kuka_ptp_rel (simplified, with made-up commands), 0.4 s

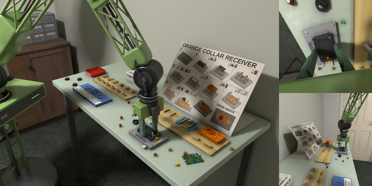R joints 0 42 106 0 32 32, 842 5 844, 1 0 -100, 53 85 0, 51. Torso joints 589. Camera 1069 -729 1410, -30 84 -46, 94 33 -1

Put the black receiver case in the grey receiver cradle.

PTP_REL {A1 -0.03, A2 0.16, A3 -0.05, A4 -0.01, A5 -0.10, A6 0.04}
GRIP(40.9)
